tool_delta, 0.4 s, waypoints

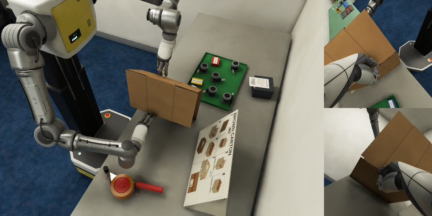R -95 1113 704, 28 72 64, 29 -70 65, 22, tips 25 79 112, 27 117 133, 4 117 136, -14 119 130. L 11 867 939, 16 92 37, 37 -40 84, 28, tips 25 -79 111, 26 -122 131, 13 -125 133, -13 -121 129. Base. Camera 1992, -1 80 60, 100 1 0

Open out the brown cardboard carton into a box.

R499487509499500500504t500500499i500503498m501504499r500500500 L499493500499500500499t500500500i500497499m484503503r500500500 B500500500
